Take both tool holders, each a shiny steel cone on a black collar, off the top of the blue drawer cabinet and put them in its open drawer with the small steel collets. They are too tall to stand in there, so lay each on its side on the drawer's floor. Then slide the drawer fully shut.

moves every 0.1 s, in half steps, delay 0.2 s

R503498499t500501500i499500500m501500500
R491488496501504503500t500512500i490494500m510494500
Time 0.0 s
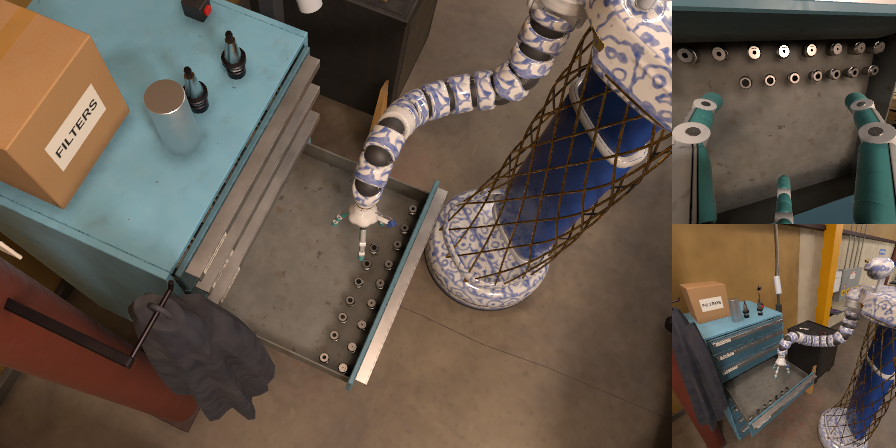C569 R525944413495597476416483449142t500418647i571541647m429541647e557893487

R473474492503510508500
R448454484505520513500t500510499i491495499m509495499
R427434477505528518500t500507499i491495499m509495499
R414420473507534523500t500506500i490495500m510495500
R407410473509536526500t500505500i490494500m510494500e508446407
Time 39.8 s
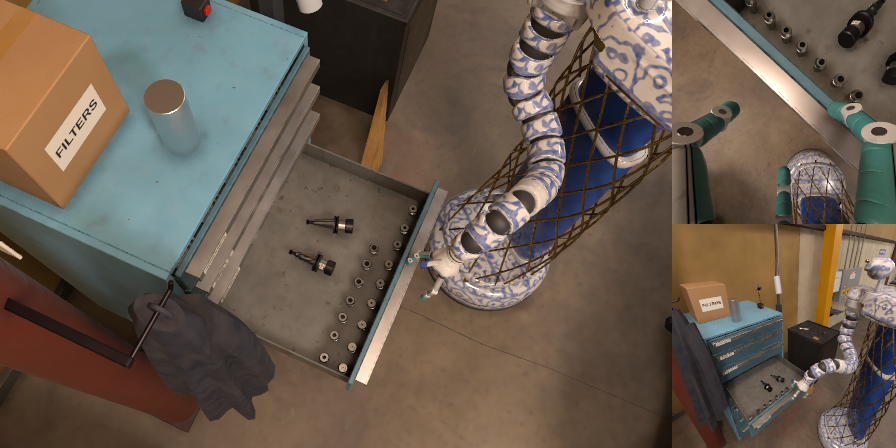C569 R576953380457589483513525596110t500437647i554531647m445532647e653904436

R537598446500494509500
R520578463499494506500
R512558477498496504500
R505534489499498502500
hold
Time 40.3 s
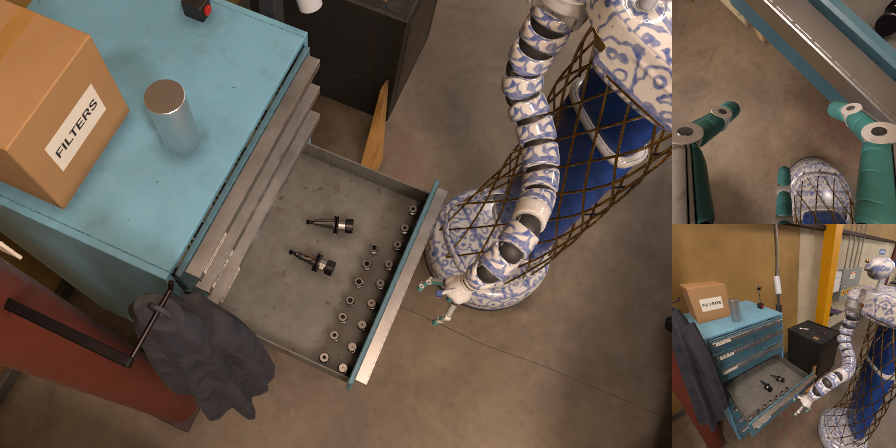C569 R585971366452586483508523597110t500437647i554531647m445532647e654915435

R500506500
hold
hold
hold
hold
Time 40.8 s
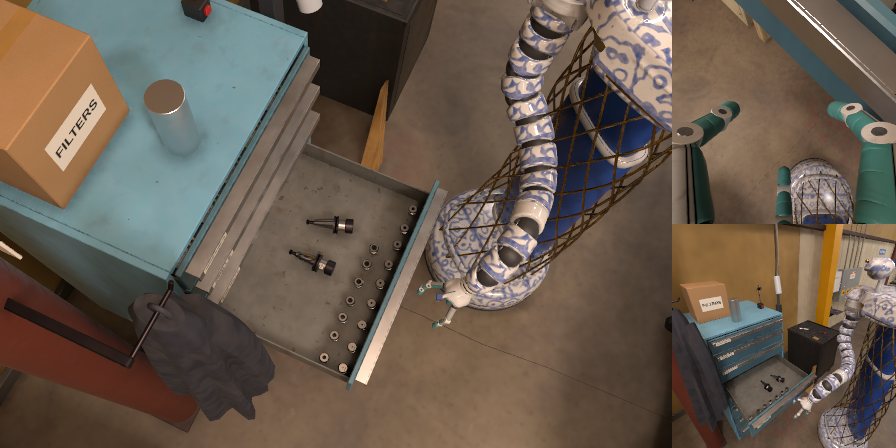C569 R585974366452586483507523597110t500437647i554531647m445532647e653916435

hold
R499498502
R497500501
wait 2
R502498501
hold
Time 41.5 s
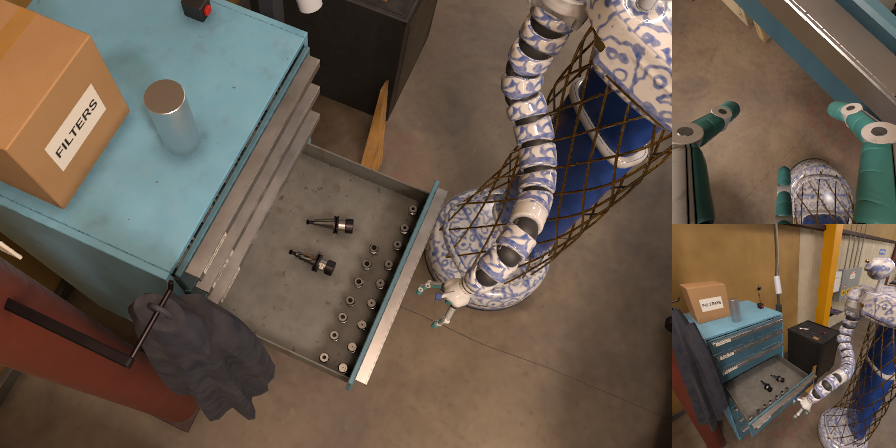C569 R584974366452586483507523597110t500437647i554531647m445532647e653916435

hold
R487498510
R471498516
R461498520
R461498520
R463498519
R463498519
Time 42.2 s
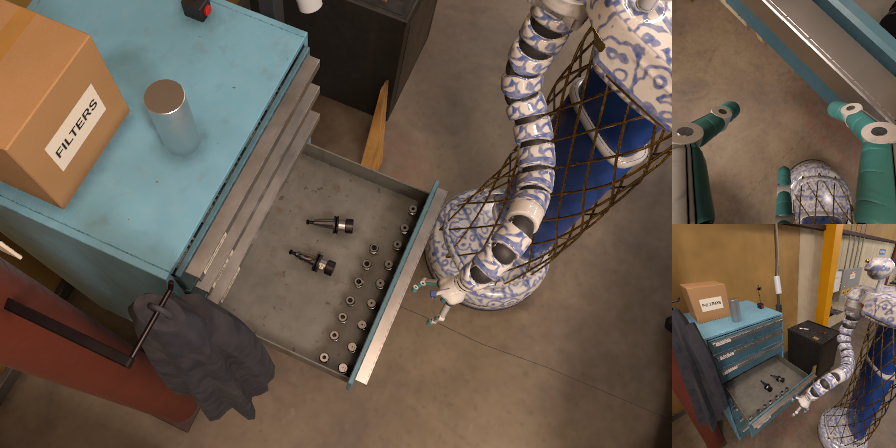C569 R580974368452586483507523597110t500437647i554531647m445532647e651917435

R461498520
R451500522i505502499
R435502528i507504499
R424502534i509504499
R407500542i510505499e446500514
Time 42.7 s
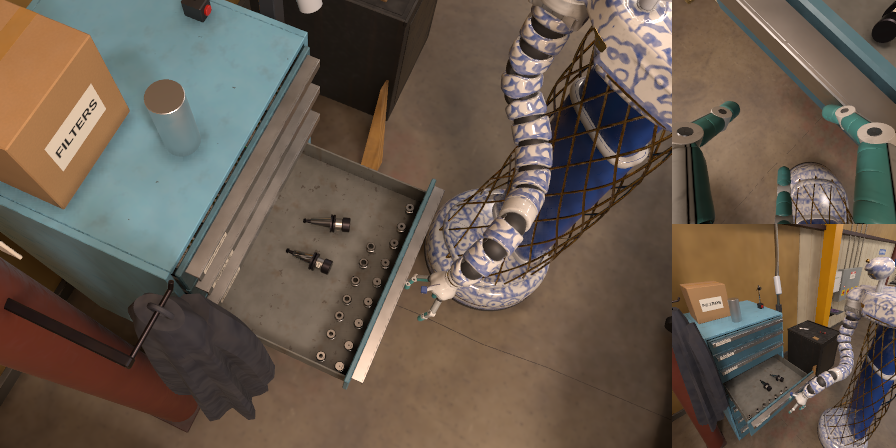C569 R573973371451586484507523597105t500437647i548529647m445532647e647917436

R396500548i511505498e435500515
R385500554i512505498e425502517
R379500558i513505498e418504519
R376500559i514505498e412504521
R373500560
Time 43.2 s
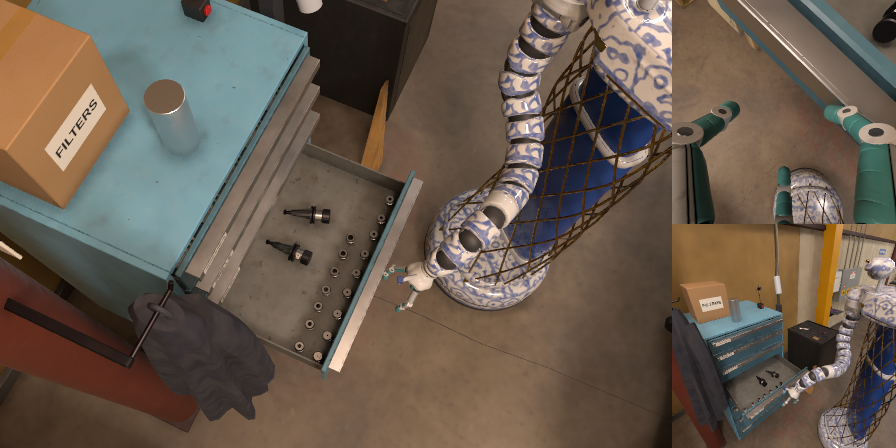C569 R555973379451586483507523597107t500437647i549531647m445532647e637918438

R375500561i515504497
R375500561i515504497
R375498561i515504497
R376496559
R376496559i514504497
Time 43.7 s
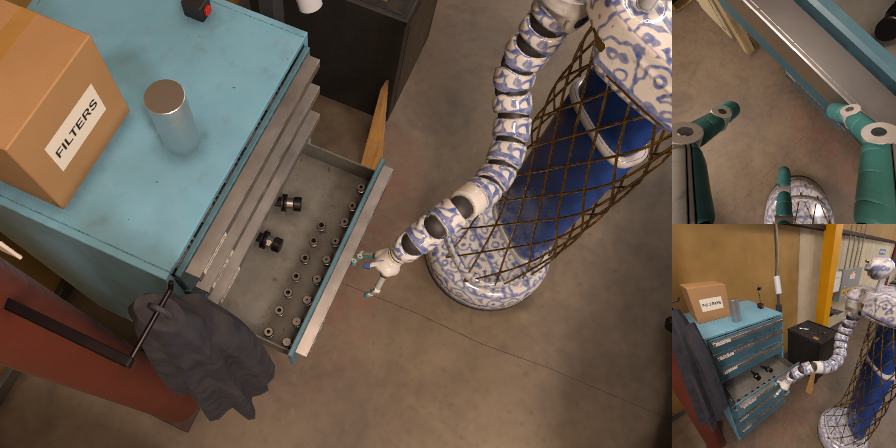C569 R529974391452586483507523597109t500437647i553531647m445532647e615919443

R375496561i514504497
R375498561
R378498560i515504497
R380498559
R383494558
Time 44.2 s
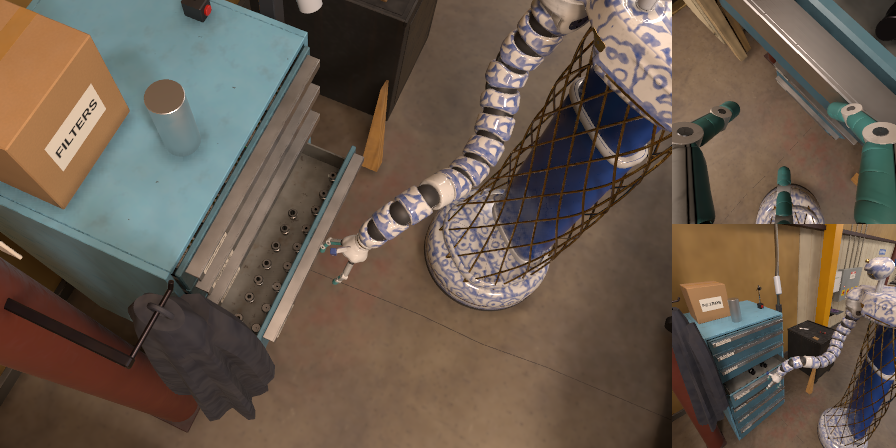C569 R505974401452586483507523597110t500437647i555531646m445532647e595918449

R391496555i513504498
R404498550
R421496542i512505498
R435494535i509504498
R451496527i507504499
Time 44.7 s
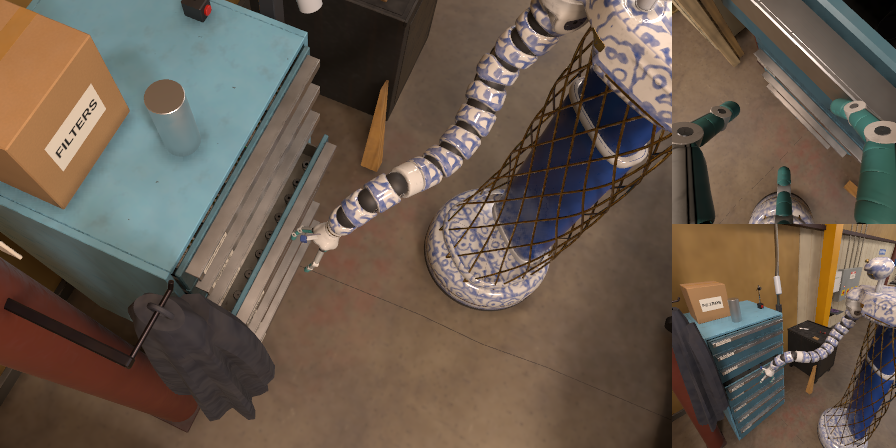C569 R486974410452586483507523597112t500437647i559532646m445532647e579916455

R464500522i506503499
R470500518i503503499
R474500515i502503499
R475498513i501503499
R477498512i501503500
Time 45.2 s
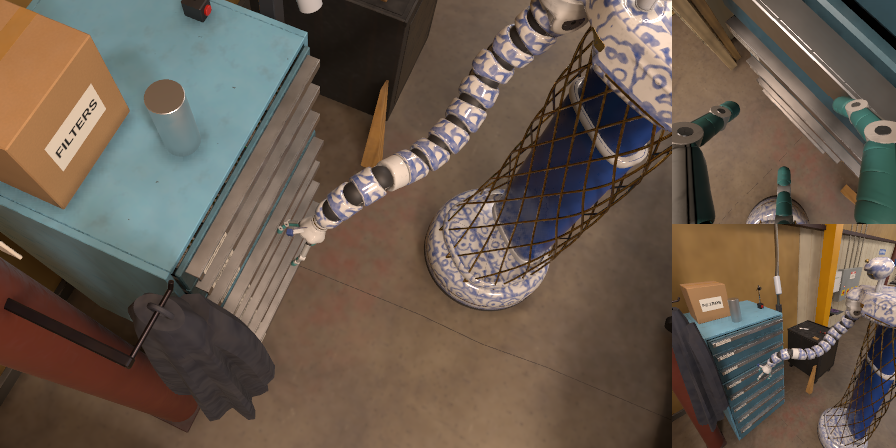C569 R477974414452586483507523597114t500437647i560532646m445532647e569914460

Ri501503500
Ri501503500
Ri501502499
R499500502
Ri502502499
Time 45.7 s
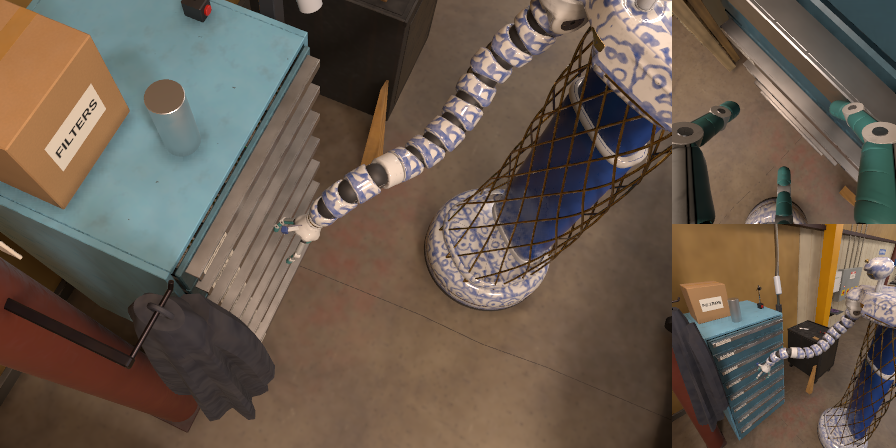C569 R473973416451586483507523597111t500437647i556532647m445532647e565913461

hold
R513498495
R532496486
R554490476t500488500i514509499m490506500
R573480467t500481500i516509500m484509500
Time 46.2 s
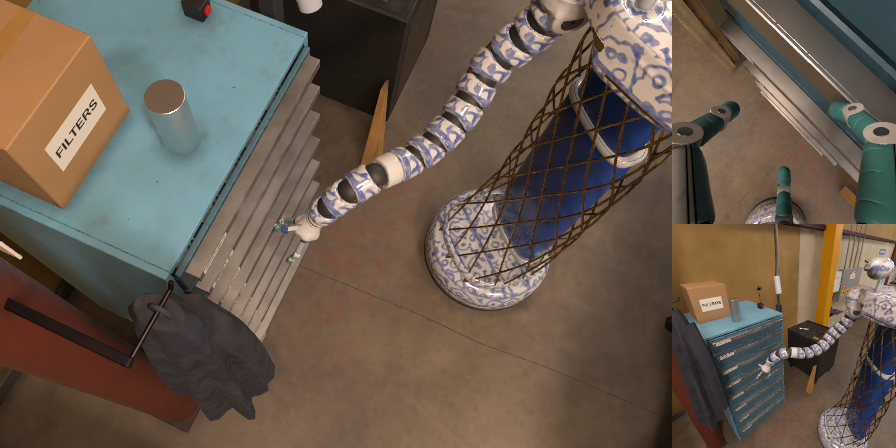C569 R473974416452586483507523597111t500437647i556533646m445532647e565913462

R584470462i512506501m486508500
R592468459
R589466460i499499501m498501500
R581462464
R571470468
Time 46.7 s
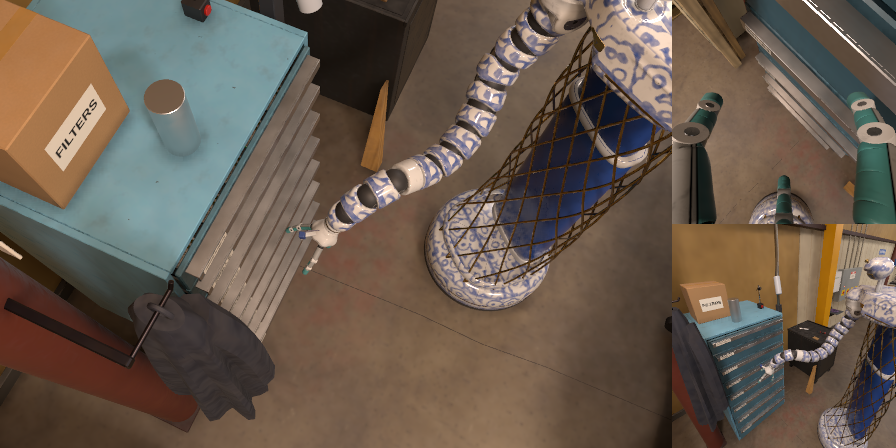C569 R488969409452586482507524597142t500418647i572542647m429541647e578915456

R557476475e550488471
R540486483e535490480
Re520492489
hold
hold
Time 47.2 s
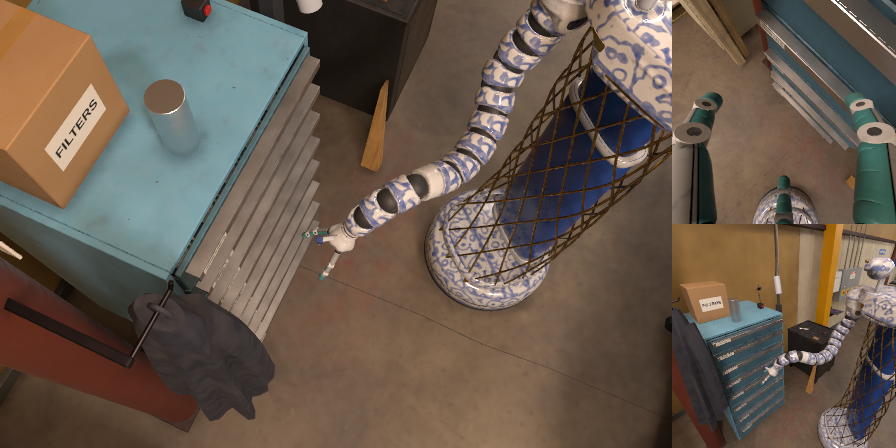C569 R500964404452586483507524597142t500418647i571541647m429541647e591913449

hold
hold
hold
hold
hold
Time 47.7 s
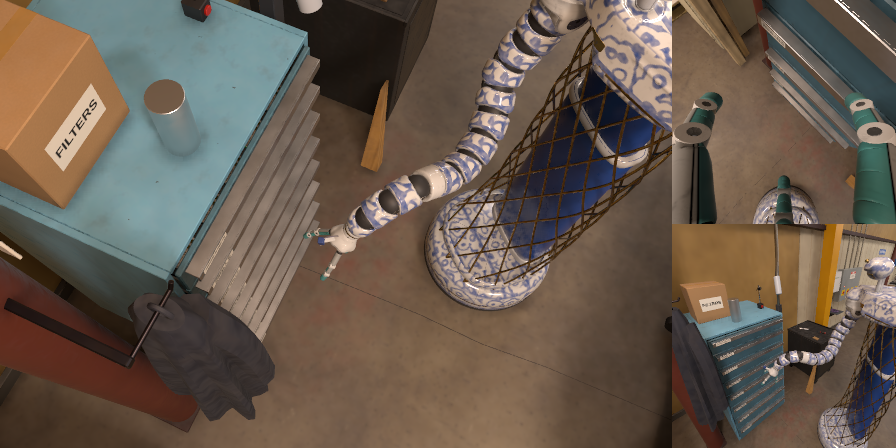C569 R500964404452586483507523597142t500418647i571541647m429541647e592913449

hold
hold
hold
hold
hold
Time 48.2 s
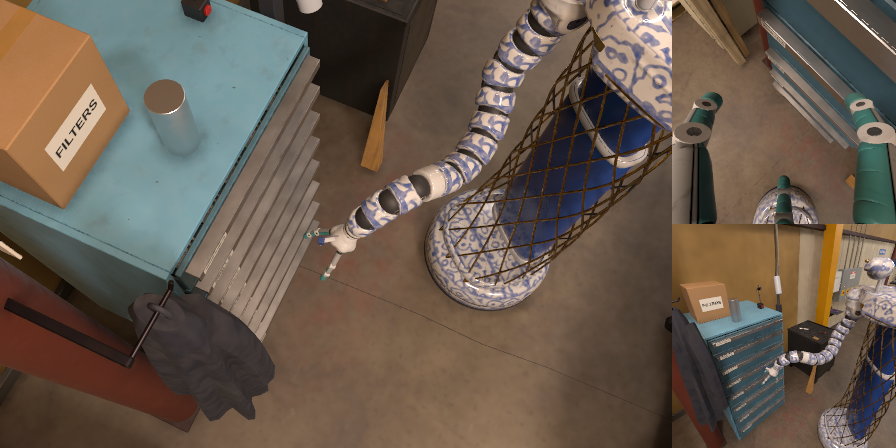C569 R500964404452586483507523597142t500418647i571541647m429541647e592913449

done
